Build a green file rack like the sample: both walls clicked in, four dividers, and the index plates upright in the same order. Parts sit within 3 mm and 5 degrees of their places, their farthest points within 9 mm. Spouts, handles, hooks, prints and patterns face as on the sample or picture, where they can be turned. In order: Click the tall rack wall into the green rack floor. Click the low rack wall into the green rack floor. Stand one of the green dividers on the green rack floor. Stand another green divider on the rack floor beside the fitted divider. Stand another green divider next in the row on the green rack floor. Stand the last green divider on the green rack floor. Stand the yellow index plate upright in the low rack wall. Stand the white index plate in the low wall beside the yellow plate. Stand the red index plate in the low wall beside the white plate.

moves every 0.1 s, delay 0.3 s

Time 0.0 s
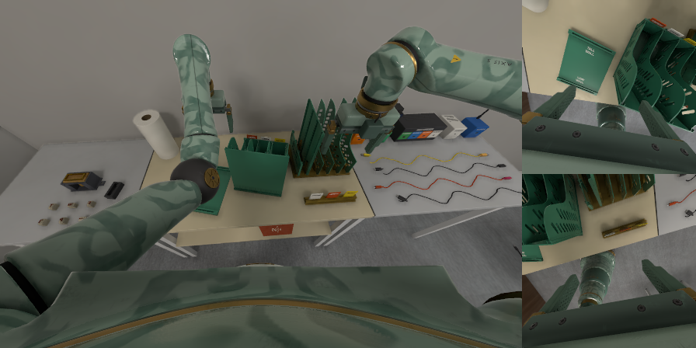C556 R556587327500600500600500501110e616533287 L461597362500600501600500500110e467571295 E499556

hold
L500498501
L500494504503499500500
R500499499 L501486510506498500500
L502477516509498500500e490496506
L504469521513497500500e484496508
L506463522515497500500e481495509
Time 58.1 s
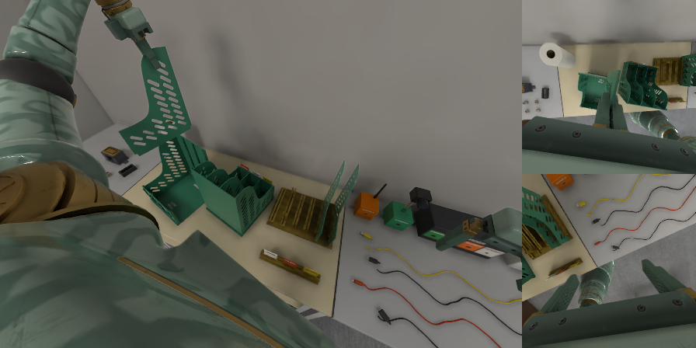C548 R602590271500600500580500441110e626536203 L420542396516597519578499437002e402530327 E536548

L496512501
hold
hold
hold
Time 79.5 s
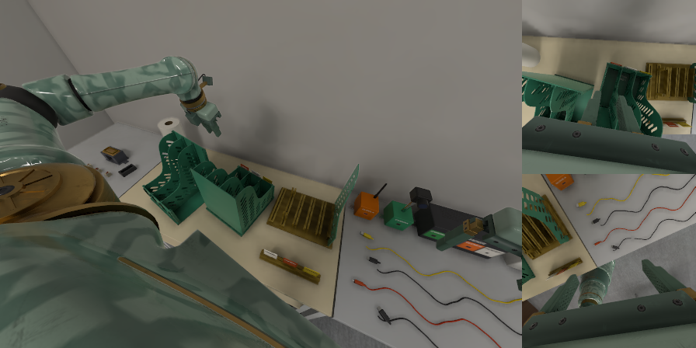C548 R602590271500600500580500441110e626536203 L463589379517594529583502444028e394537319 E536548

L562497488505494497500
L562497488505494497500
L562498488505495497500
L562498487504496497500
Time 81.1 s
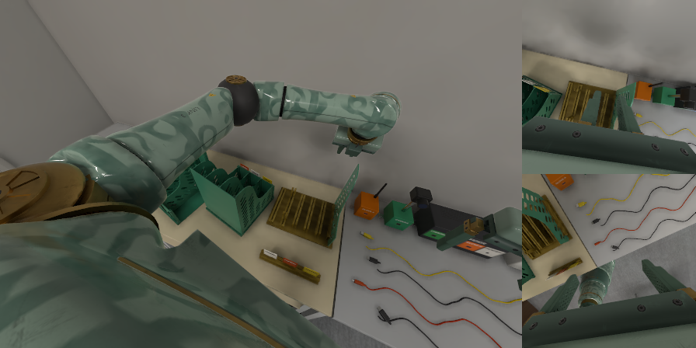C548 R602590271500600500580500441110e626535203 L573593356518587546592502460028e487539336 E536548

L509522499
L501512501
hold
hold
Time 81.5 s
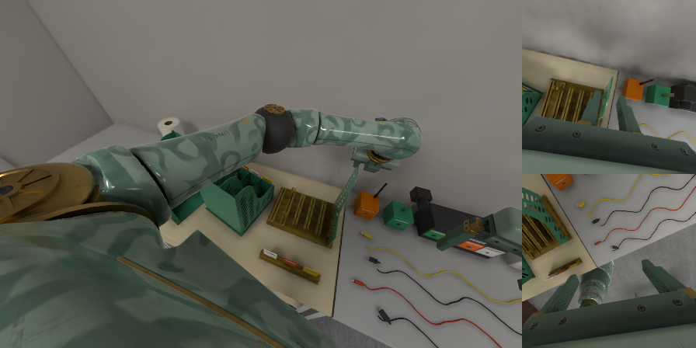C548 R602590271500600500580500441110e626535203 L587605353518587546592502460028e504547323 E536548

hold
hold
hold
L499500500
L499500500
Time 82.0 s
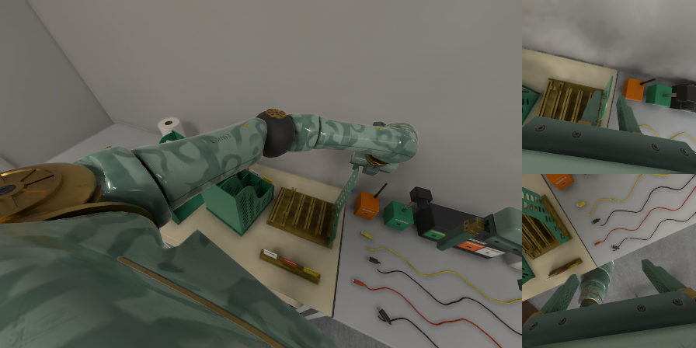C548 R602590271500600500580500441110e626535203 L587607353519587546592501460028e505549322 E536548

L499500500
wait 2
L499507501
L499516502501500499500
L499524501e502510495
L499527500
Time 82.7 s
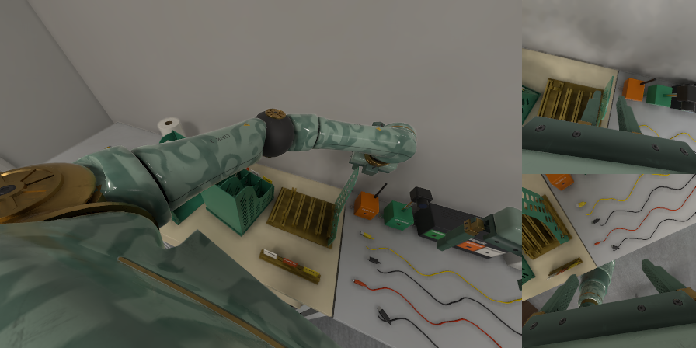C548 R602590271500600500580500441110e626535203 L587608353519587546592501460028e505549322 E536548

L499523500
L499518499
L500509499
hold
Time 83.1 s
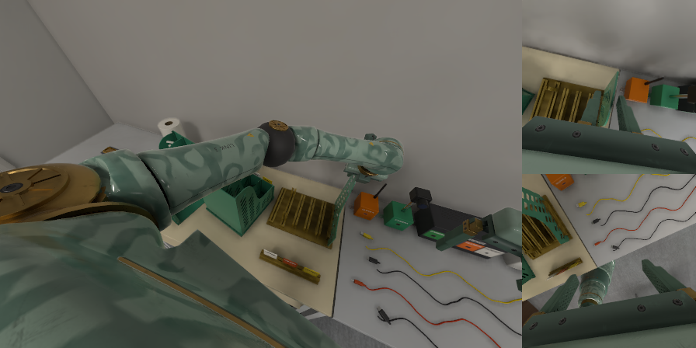C548 R602590271500600500580500441110e626536203 L586619354520586547592501460028e505554320 E536548

hold
L499499500500500500472
hold
hold
hold
